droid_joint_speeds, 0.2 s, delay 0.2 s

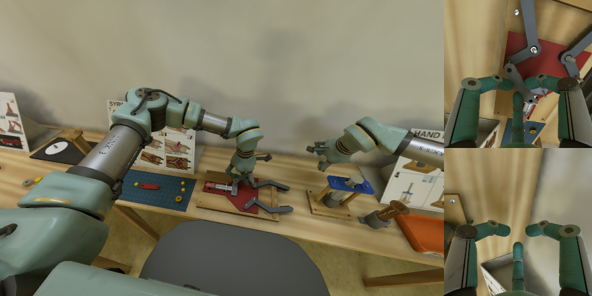R joints 92 56 -99 108 -141 84 -120, 572 -324 120, 44 -8 -89, 80 -42 43, 29, tips 0 -22 133, 19 11 132, -19 11 133. L joints 94 11 -109 96 -113 85 -78, 467 -3 60, 1 0 -100, -73 -68 0, 19, tips 0 20 132, 14 -8 132, -14 -8 132. Torso joints 347. Base. Camera 107 12 582, 70 12 -71, 17 -98 0

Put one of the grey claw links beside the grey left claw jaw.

[0.00, 0.00, 0.00, 0.00, 0.00, 0.00, 0.00, 0.79, 0.000, 0.000, 0.000, 0.000, 0.000, 0.000, 0.000, 0.000, 0.000, -0.04, -0.02, -0.02, -0.03, -0.03, -0.03, 0.00, 0.97, 0.000, 0.000, 0.000, 0.000, 0.000, 0.000, 0.000, 0.000, 0.000, 0.000, 0.000, 0.000, 0.00]
